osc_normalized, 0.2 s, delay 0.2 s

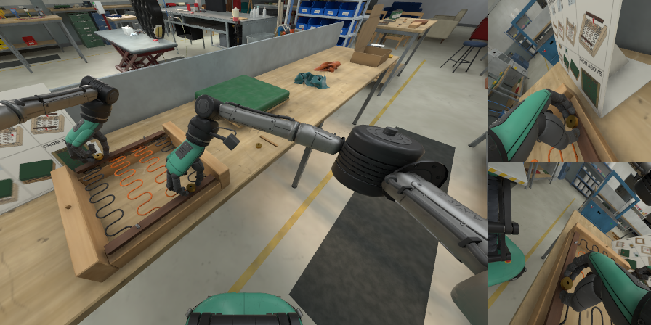R 420 151 84, -2 3 -100, -65 76 4, 28, tips 15 26 124, 24 68 125, 6 68 125, -10 41 66, -21 39 60. L 546 493 83, -3 2 -100, 64 -77 -4, 28, tips 15 -25 124, 24 -68 125, 6 -68 125, -10 -40 66, -22 -39 59. Base. Head 0 38. Camera 154 1 467, 68 0 -73, 0 -100 0

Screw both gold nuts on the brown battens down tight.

[0.000, 0.000, 0.000, 0.000, 0.000, 0.000, 0.61, -0.001, 0.032, 0.000, 0.000, -0.029, 0.000, 0.000, -0.033, 0.000, 0.000, 0.000, 0.000, 0.000, 0.000, 0.000, 0.000, 0.000, 0.000, 0.000, 0.000, 0.000, 0.67, -0.001, -0.057, 0.000, 0.000, 0.050, 0.000, 0.006, 0.034, 0.000, 0.000, 0.000, 0.000, 0.000, 0.000, 0.000, 0.000, 0.000, 0.000, 0.000, 0.000]
